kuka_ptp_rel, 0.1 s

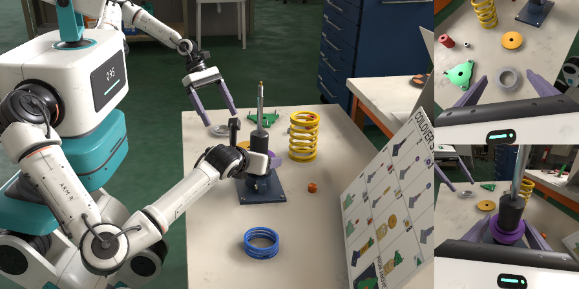R joints 43 28 -51 101 -104 46 -26, 509 73 78, 27 87 -42, 95 -30 0, 89. L joints 50 116 -74 130 -64 31 -40, 354 379 53, 49 -37 -79, -60 -80 0, 112. Torso joints 203. Base. Camera 574 -985 670, -15 87 -46, 99 16 -2

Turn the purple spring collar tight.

R: PTP_REL {A1 -0.39, A2 1.07, A3 0.51, A4 0.38, A5 1.14, A6 0.09, A7 -0.91}
R: GRIP(88.7)
L: PTP_REL {A1 0.00, A2 -0.05, A3 -0.02, A4 -0.06, A5 0.02, A6 0.02, A7 -0.03}
